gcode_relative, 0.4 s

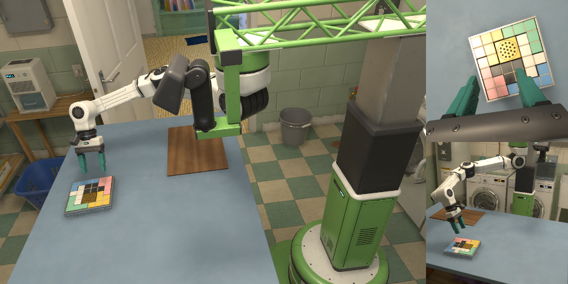R 889 -182 953, 0 39 -92, 100 -1 0, 62. Base. Camera 452 750 1693, -2 -81 -59, -99 8 -7

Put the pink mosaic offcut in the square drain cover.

G91 G1 X21.6 Y2.7 Z45.7 A-0.2 B0.1 C-8.8 S93.6
